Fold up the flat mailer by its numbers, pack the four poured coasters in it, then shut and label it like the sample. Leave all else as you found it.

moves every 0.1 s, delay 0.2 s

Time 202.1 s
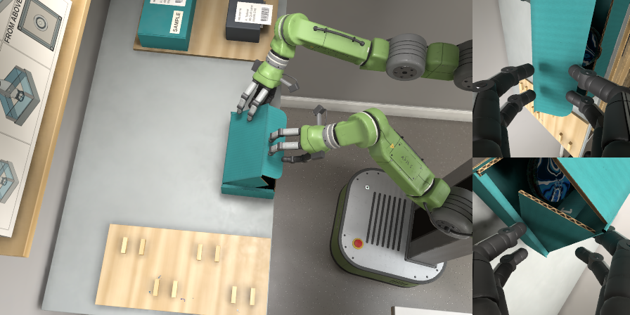C571 R507800381460571442459429442064t519463647i518543647m482539647r482460647e608763402 L525784345427568504568574496040t519528647i518472647m482472646r482528646e629771300

Ri500491500
Rt500490501i500491500 Le493515506
L499501499
Rt499490500 Lt501500501e494510504
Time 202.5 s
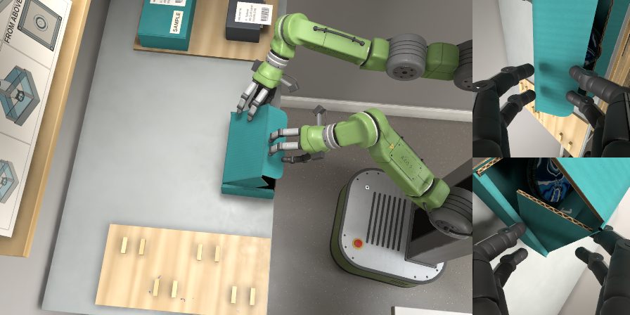C571 R507800381460571442459429442062t519463647i518541647m482539647r482460647e608763402 L525784345427568504568573496041t518528646i518472647m482472646r482528646e629771301

Rt499489500i500492499 Le495507503
hold
Rt499489501i500493499 Lt500499500
Ri500494499 L499500499
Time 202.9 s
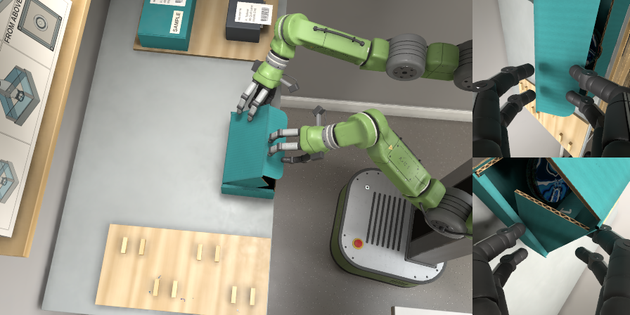C571 R507800381460571442459429442062t518462646i518540647m482539647r482460647e608763402 L525784345427568504568573496041t519529647i518472647m482472646r482528646e627775301

Rt500489501 L495501496500502499500
Rt500488501i500495499 L490502494500505498500
L490508495499504497500
L492515498499501496500
Rt500487501i500497500 L493519500499500495500
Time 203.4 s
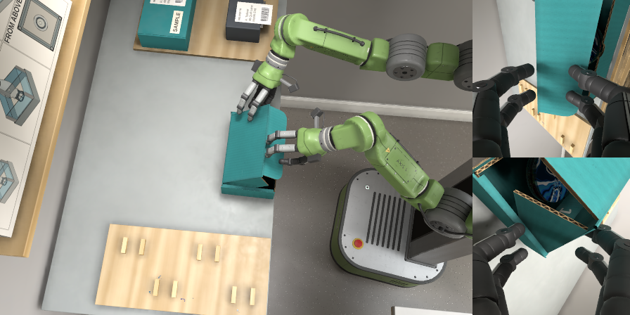C571 R507800381459571442459429443061t518462646i518539647m482539647r482460647e608763402 L523784344428569507569572494040t519528646i518472647m482472646r482528646e626775302

L492519501500500494500r500502501
Ri500503500 L492519501500500492500
Rt500486501 L492518500499500490500
Ri500504500 L496517500499500490500i500501500r500501501
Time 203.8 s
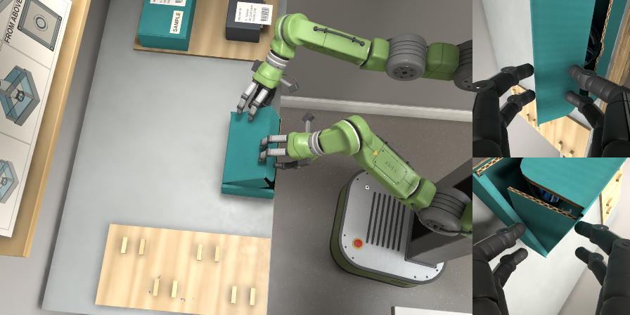C571 R507800381459571442459429442058t518462646i518536646m482539647r482460647e608763402 L520792343434574507574567492040t518528646i518472647m482472646r482527646e623774303

R501506499t499485501 L502515499499500489500
R502501500 L509510499499501486500
R502494503 L512504499498501484500t500499500i500502500m500502501
R504491512t500488501 L510502499498500489500
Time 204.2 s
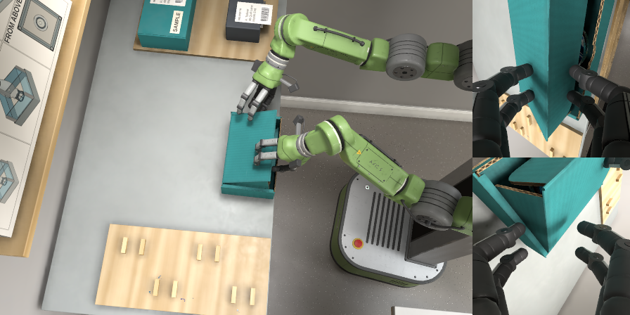C571 R507800381459571442459429442061t519462646i518539646m482539647r482460647e608763402 L519799343446584505583554491042t518529647i518471647m482471646r482530647e617772306

R506489522t501501500 L507503499i500504499m500504500r500499499
R511486525t501510500 L506506499i500505499m500505499r500499499
R514481522t500511499 L506510499
R514480516t500507499 L504514499i500505500m500505499
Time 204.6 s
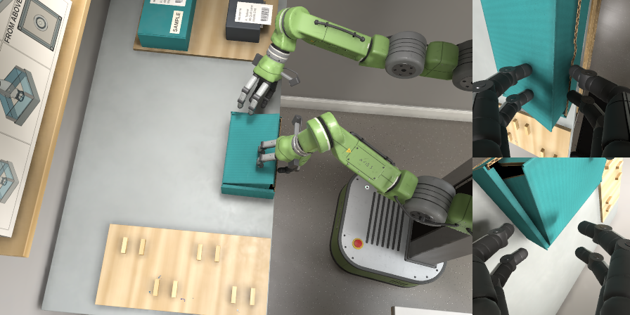C571 R508797386460571442459429442075t518449647i518540646m482539647r482460647e609762404 L522801343459591504591541490043t518528647i518470647m482469648r482529647e613768307

R511481510 L502515499m500505499
R506488504 L501515499
Rt500501500 L501513499
R501499499500500500500 L501508499i500503499
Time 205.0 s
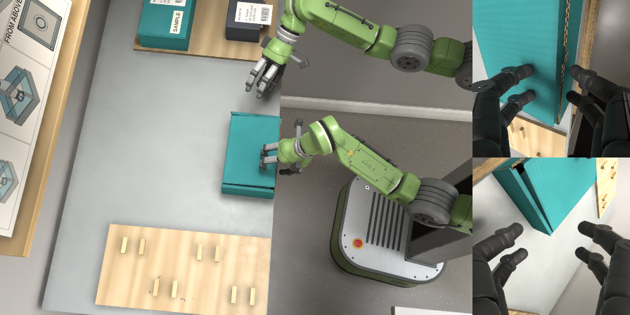C571 R514789394459570442459429442064t518459646i518540646m482539647r482460647e611760407 L524806343459591504591541490040t518528647i518472647m482472647r482528646e615770306

hold
L502503499m500501500
Lm500501500
Li500502500m500501500
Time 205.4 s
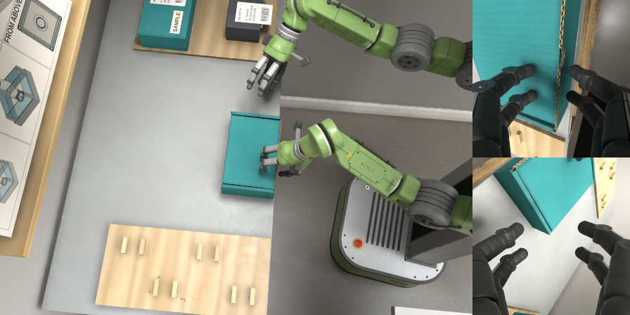C571 R514788394459571442459429442063t518460646i518540646m482539647r482460647e612759407 L524809343459591504590541490039t518528647i518473647m482474646r482528646e616772306

Lm500501500
R500500499
R499500498 Lm500500501
hold
hold
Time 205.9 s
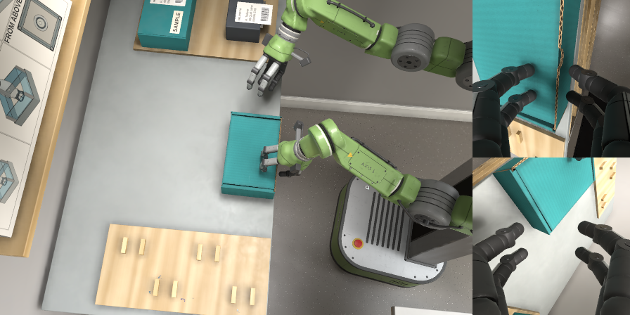C571 R514788394459571442459429443063t518460646i518540646m482539647r482460647e612759407 L524809343459591504590542490040t518528647i518472647m482473646r482528646e616772306

hold
R504498510500504501500t500505500i500495500m500495500r500505499 L496503500m500499500
R508496522499508503500t500511500i500489500m500489500r500511499 L490503501i500502499
R511493534498512504500t500512500i500488500m500488500r500512500 L486503501m500498501
R513492542497515505500t500502500i500496500m500496500r500504500 L484503501i500496502
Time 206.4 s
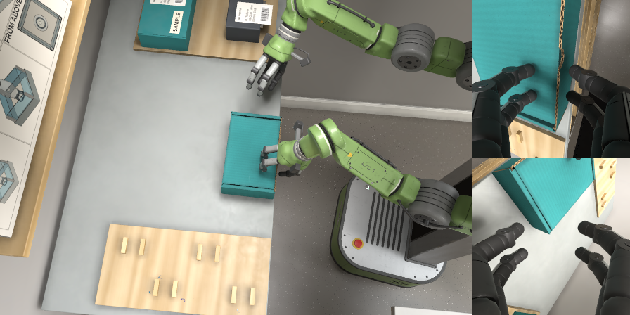C571 R514788395457570443458429443062t518461646i518539646m482539647r482461647e612760407 L523809343458591504590542490038t518528647i518474646m482474646r482528646e615772306

R514492546497517505500t500510498i500486497m500486497r500514497 L482503502500500499500i500495502m500499500
R514491547497517505500t500503500i500497500m500497500r500503500 L482503502i500494503
R514490547497517505500t500507499i500492499m500491498r500509499 L484503501i500493503
R514491546497517505500t500513496i500482495m500482494r500518495 L487502500i500492503
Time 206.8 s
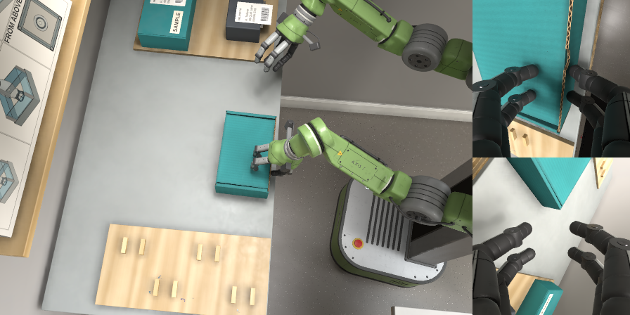C571 R519784413441565452453424456041t518471646i518528646m482528646r482472646e622764410 L517809344459591504591541490036t518528647i518477645m482472647r482529646e610770308

R514491545497517506500t500499501i500502501m500502501r500498501 L493496499i500492503
R514491545498517506500 L498489499i500493502
R515490545498517505500 L500478499t500499499i500499500
R516489546497517505500 L499472499500501501500t500498499i500502499r500499500
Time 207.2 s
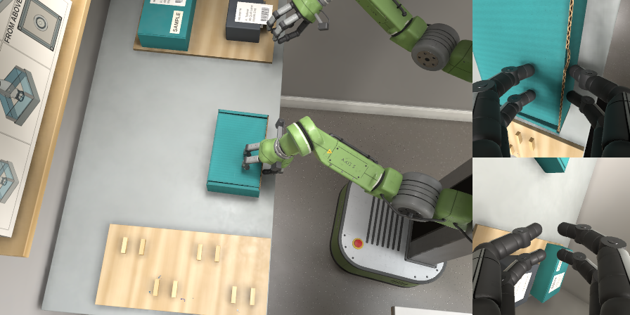C571 R525780435425557466450418473016t518483644i518515643m482514643r482486643e631767412 L512809344460591504591540490042t518529647i518471647m482472646r482529646e605769310

R516490545497517506500 L489472500500503502500i500504499
R514491542498516506500t500499500m500501500 L477476500500506502500
R510494534499513504500 L469479501501508502500t500500501
R507495524499510503500 L465483500501508502500
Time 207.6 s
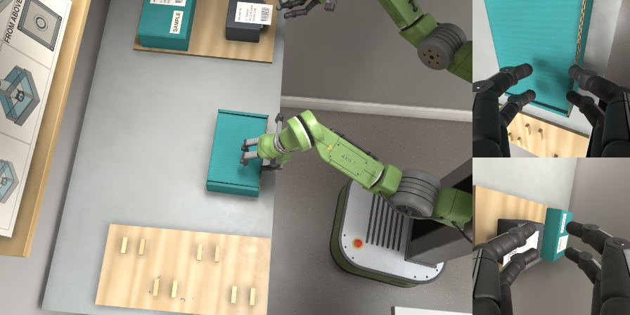C571 R531775456415549484452413489035t518475647i518526646m482525647r482475647e636769414 L509799344459591505590542488041t518528646i518470647m482472646r482528646e602765310

R504497512 L465484500501508503500
R502498502500502500500 L466483500501508504500
L469483500501507504500
L472485499501507503500
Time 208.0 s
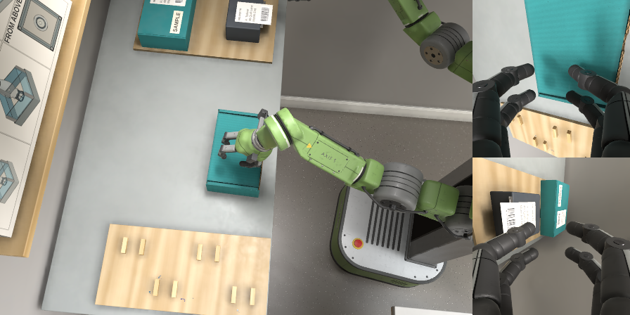C571 R533774468411545496455411498036t518474647i518526646m482526647r482474647e638769415 L494791345457590511587544478040t518528647i518472647m482472646r482528646e590759312

L478489500501506502500
L485492500501504502500
L493495500
hold
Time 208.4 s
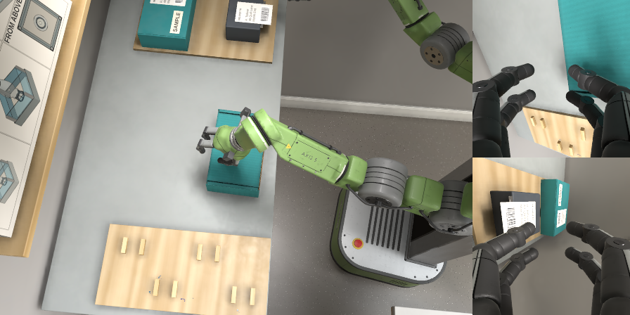C571 R534773467411546496454411498036t518474647i518526646m482526647r482474647e638769415 L482785346456588516583547469040t518528647i518472647m482472646r482528646e580752313

hold
hold
hold
hold
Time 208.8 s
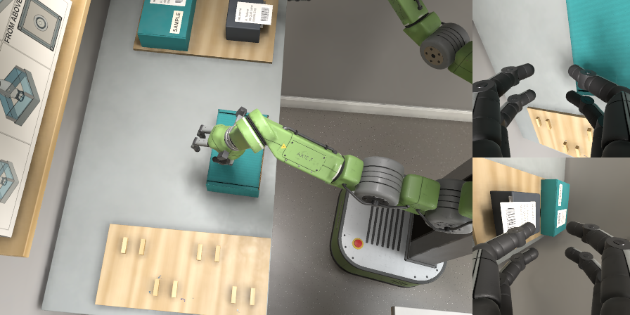C571 R533773467411546496454411498036t518474647i518526646m482526647r482474647e638769415 L480784346455588517582548468040t518528647i518472647m482472646r482528646e579751313

hold
L502499499
hold
hold
hold
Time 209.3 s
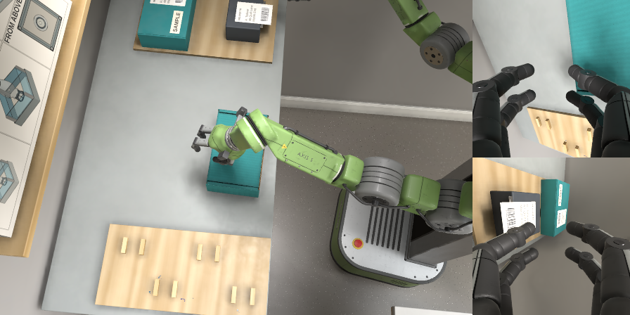C571 R533773467411546496454411498036t518474647i518526646m482526647r482474647e638769415 L480784346455587517582548468040t518528647i518472647m482472646r482528646e579751313

R502512499500502501500
R502526498500505501500
R503538498500507501500
R504543498500509501500
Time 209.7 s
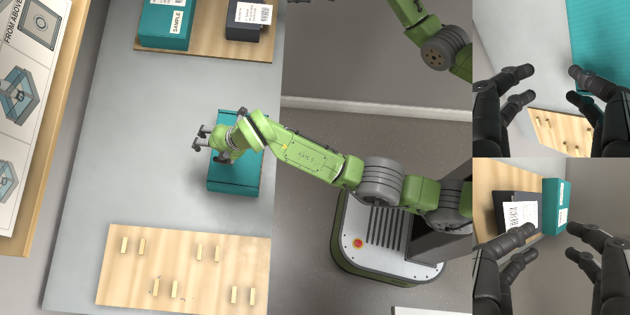C571 R534777467411545498455411499036t518474647i518526646m482526647r482474647e639770414 L480784346455587517582548468040t518528647i518472647m482472646r482528646e579751313

R504539498500508501500
R503529497501506501500
R502515498
R501505499500501500500
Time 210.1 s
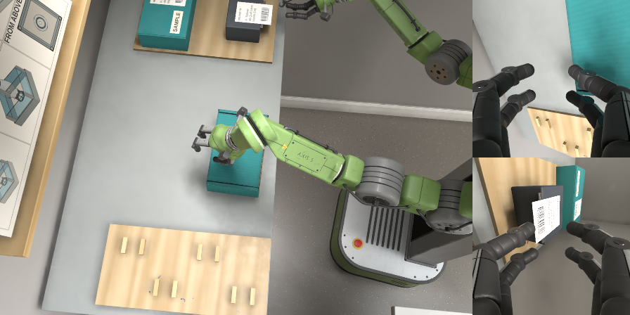C571 R535794467411544508456410504036t518474647i518526646m482526647r482474647e644778408 L480784346455587517582548468040t518528647i518472647m482472646r482528646e579751313

hold
hold
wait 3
R501498499
hold
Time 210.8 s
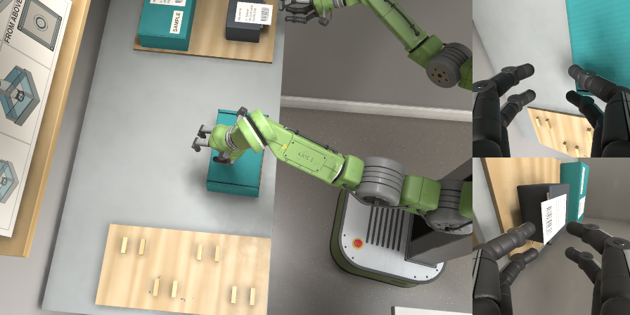C571 R535797467411544510456410505036t518474647i518526646m482526647r482474647e645779406 L480784346455587517582548468040t518528647i518472647m482472646r482528646e579751313

hold
hold
R499503500500500504500t500506500i500495500m500495500r500505500
R496508500501500509500
R493513499502501514500t500506500m500495500r500505500
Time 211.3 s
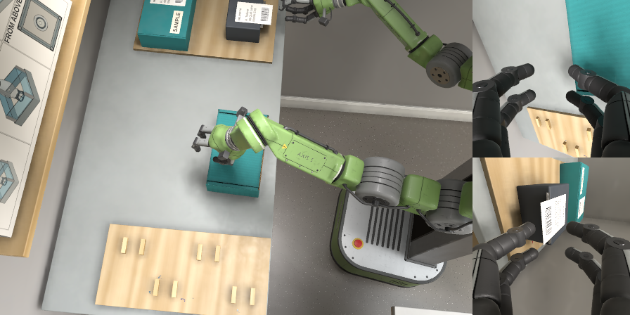C571 R535797467411544510456410505036t518474647i518526646m482526647r482474647e645779406 L480784346455587517582548468040t518528647i518472647m482472646r482528646e579751313

R491515499502501517500t500506500i500495500m500495500r500505500
R490515500502500516500t500506500i500495500m500495500r500505500
R488513501502501515500t500506500m500495500r500505500
R486509502502501510500t500506500i500495500m500495500r500505500
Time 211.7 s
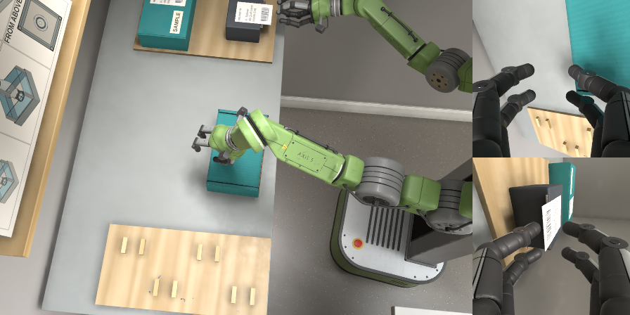C571 R531801467404526511474404503024t518481647i518521646m482520647r482480647e646785405 L480784346455587517582548468040t518528647i518472647m482472646r482528646e579751313

R485504501501500505500t500506500i500495500m500495500r500505500
R491500500t500506500i500495500m500495500r500505500
Rt500506500i500495500m500495500r500505500
R501499499t500505500i500495500m500495500r500505500
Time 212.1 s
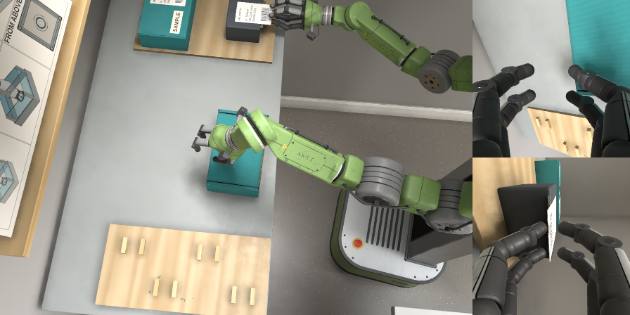C571 R525805468401511512489401501010t518489647i518515647m482515647r482486647e642789408 L480784346455587517582548468040t518528647i518472647m482472646r482528646e579751313

Ri500495500m500495500r500505500
Ri500495500m500495500r500505500
Rt500503499i500497499m500496499r500503499
Rt500509496i500491495m500490495r500509495
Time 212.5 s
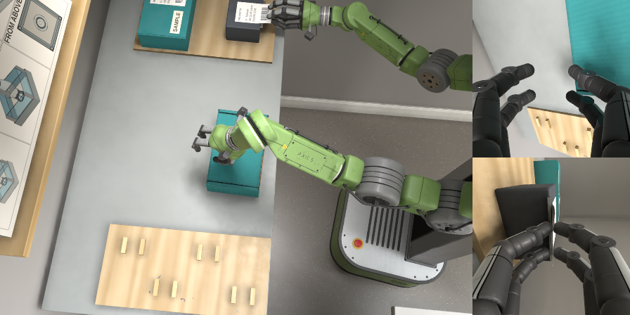C571 R524805468401511512489401501000t518495647i518510647m482509647r482491647e642789408 L480784346455587517582548468040t518528647i518472647m482472646r482528646e579751313

Rt500514493i500484491m500484491r500516491
Rt500515492i500482491m500482490r500517491
hold
Rr500515492
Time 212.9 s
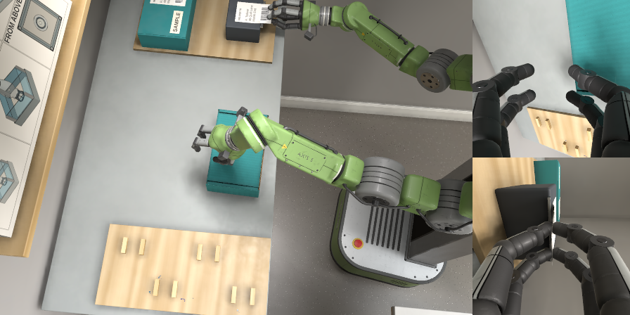C571 R524805468401511512489401501000t518496647i518508646m482507646r482495645e642789408 L480784346455587517582548468040t518528647i518472647m482472646r482528646e579751313

hold
hold
R503490499 L501499498t500505500i500495500m500495500r500505500e497504501
R505482498500500499500 Lt500511500i500490500m500490500r500511500
R505477498499500494500 L502499498t500516500i500485500m500485500r500516500
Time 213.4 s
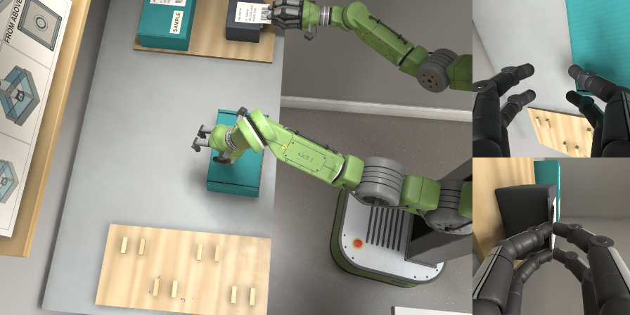C571 R524805468401511512489401501000t518496647i518507646m482507646r482495645e642789408 L480784346455588517582548468040t518528647i518472647m482472646r482528646e579751313

R502475498499500489500 Lt500518500i500482500m500482500r500518500
R500475499498500485500 Lt500515500i500483500m500483500r500516500
R500477499498500482500 L501499498m500489500
R499477499497500479500 L501500498500501500500
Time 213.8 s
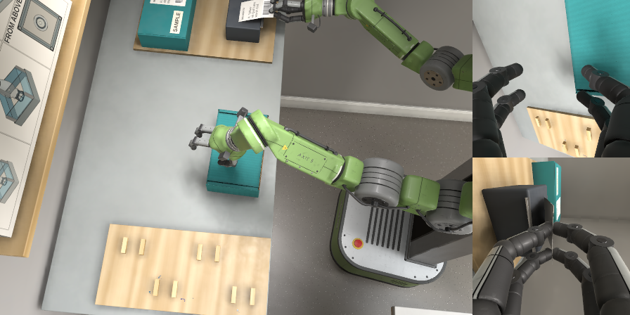C571 R525796467403522511478403502000t518497646i518508646m482506646r482495645e643785407 L480784345455587518582548468075t518546647i518455647m482455647r482545647e579753313

R498478497497500479500 L501500498
R495478490497500480500
R492480481498500482500
R487484468499501487500 L502499498
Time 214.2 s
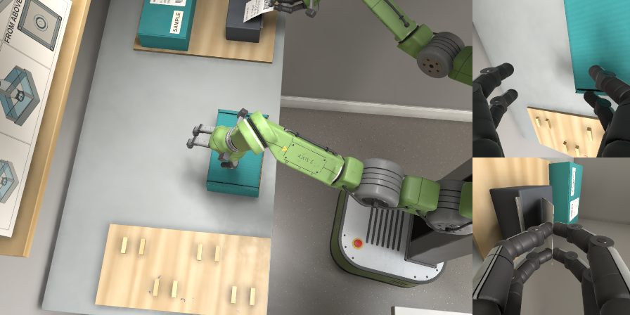C571 R524787467414551510450414506000t518497646i518508646m482506646r482495645e637774411 L480784345455588518581548468089t518552647i518447647m482448647r482552647e579753312

R482490457499500493500
R480494453499500497500
R480494452499500498500 L501499498
R480495452 L501499498
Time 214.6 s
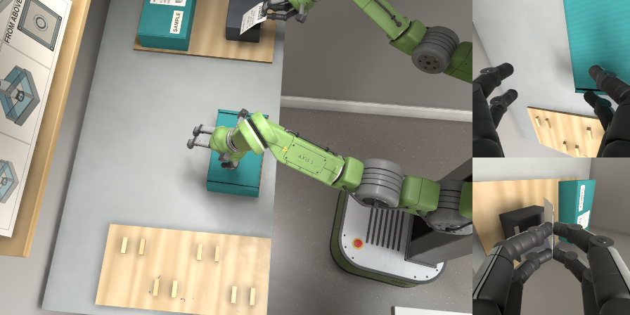C571 R518782452424564510436423507000t518497646i518508646m482506646r482495645e630766410 L480784345455588518581548468089t518552647i518447647m482447647r482553647e579753312

R480496453
R482497452 L502499499
R486499452500500501500
R493503451501499506500i500482491r500514493
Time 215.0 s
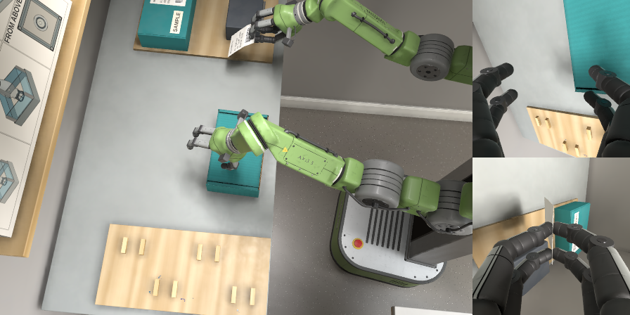C571 R509781431425565509435424508000t518497646i518508646m482506646r482495645e626765403 L480784344455588518581548468089t518552647i518447647m482447647r482553647e579753312

R500507450501499510500
R505509451501500512500
R507510451501500513500
R507511452502500514500 L501499500
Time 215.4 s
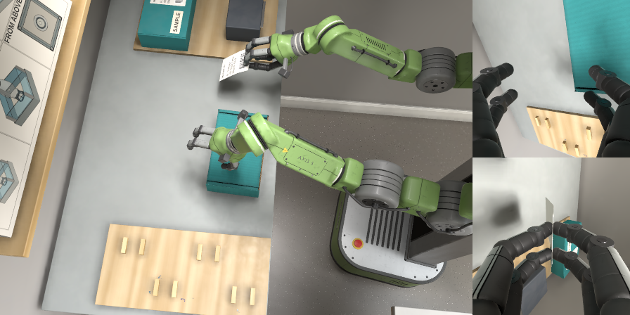C571 R506782410419558510443418507000t518497646i518508646m482506646r482495645e629768396 L480784344455588518581548468089t518552647i518447647m482447647r482553647e579753312

R505512452502500514500
R505512451502499513500
R505511451501499513500
R506511453501500513500
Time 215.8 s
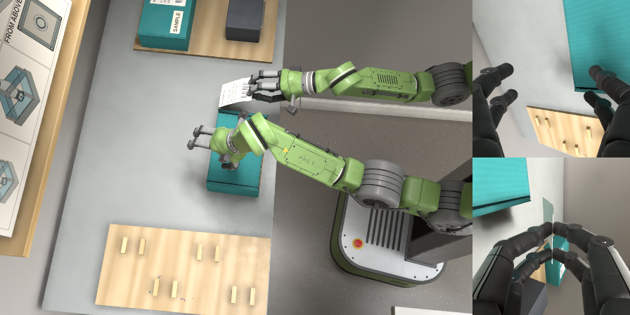C571 R508787388409540512460408505000t518497646i518508646m482506646r482495645e640777390 L481784344455588518581548468089t518552647i518447647m482447647r482553647e579753312

R506510455502500513500
R505508464502500511500
R503505474501500508500
R502503486
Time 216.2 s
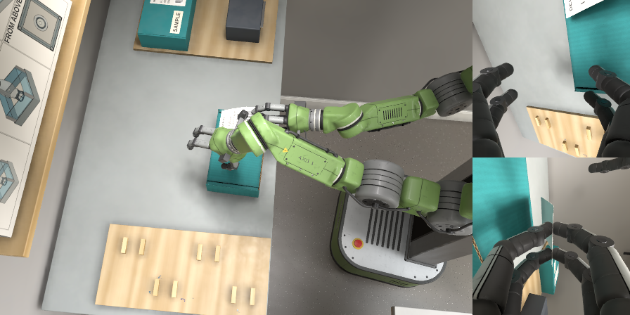C571 R510791368403522512478403503000t518497646i518508646m482506646r482495645e644784386 L480784344455588518581548468089t518552647i518447647m482447647r482553647e579753312

hold
hold
hold
hold
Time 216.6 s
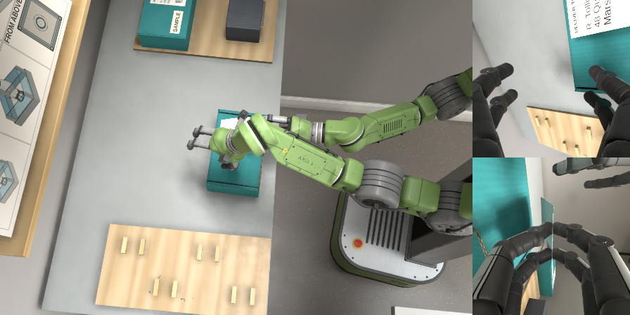C571 R511792363402517512483402502000t518497646i518508646m482506646r482495645e643787385 L480784344455588518581548468089t518552647i518447647m482447647r482553647e579753312

hold
R501500501
L502499501
hold
R501499501
hold
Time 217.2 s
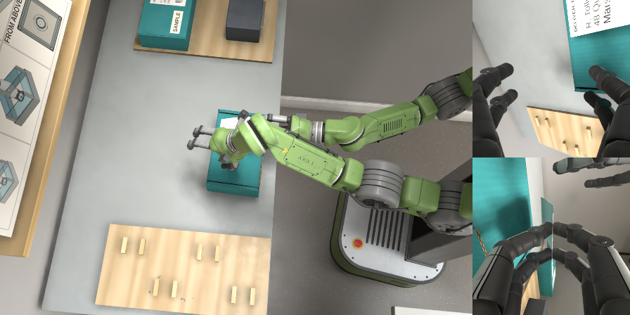C571 R511793363402517512483402502000t518497646i518508646m482506646r482495645e643787385 L481784344455588518581548468089t518552647i518447647m482447647r482553647e579753312

L501499500
R501504500500500502500 L500500505
R500512500501500504500 L499502515
R499515500 L498504526
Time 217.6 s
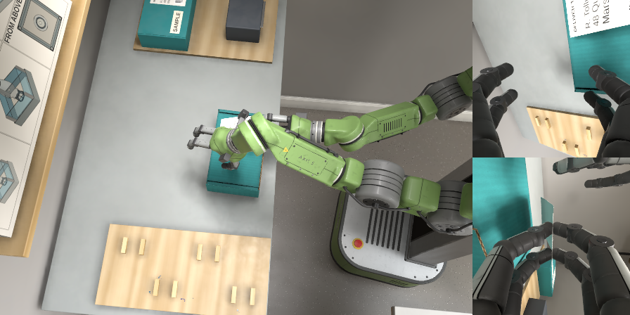C571 R511792363402517512483402502000t518497646i518508646m482506646r482495645e643787385 L481784344455587518581548468089t518552647i518447647m482447647r482553647e579753312

R499513501499500498500t500514492r500513494 L497507537
R500510501499500494500 L497509542
R501507501499500492500 L497513541
R501503500499500494500 L498517532
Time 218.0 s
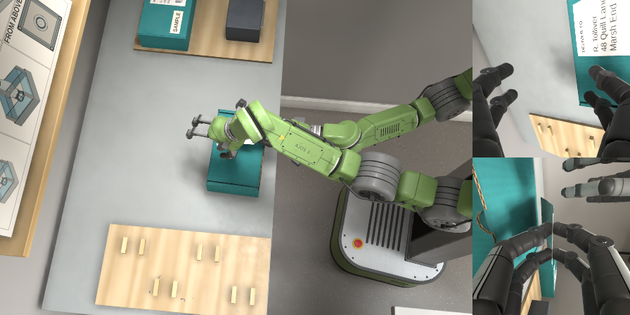C571 R510798363402516513485401502000t518497646i518508646m482506646r482495645e643789385 L479786355455588518581548468089t518552647i518447647m482447647r482553647e577751317

L500520519
R501500499500499499500 L502520508
L502515502
L501512501
